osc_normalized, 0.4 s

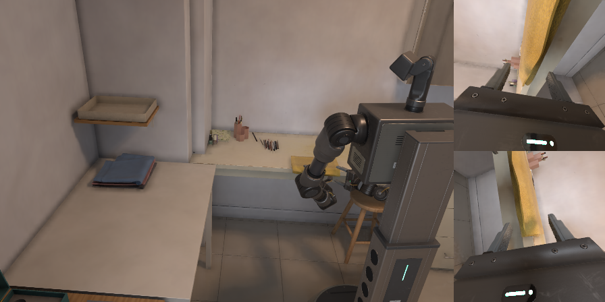R 575 -6 5, 87 49 -8, 10 -2 99, 74. L 597 179 3, 98 18 -10, -11 2 -99, 74. Base. Camera -1151 818 1062, 88 -9 -46, -9 -100 3

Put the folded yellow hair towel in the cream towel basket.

[0.136, 0.082, -0.005, 0.000, 0.000, 0.000, -0.35, 0.162, 0.028, 0.002, 0.000, 0.000, 0.000, -0.35, 0.000, 0.000, 0.000]
